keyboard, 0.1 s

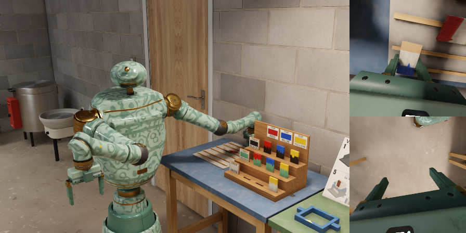R -350 669 1225, 0 100 0, 80 0 60, 110. L 449 861 2090, -6 100 -4, -53 0 85, 44. Base. Camera 1663, -1 29 96, 100 3 0

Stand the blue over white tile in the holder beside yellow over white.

L> a2 r4 s2 x9
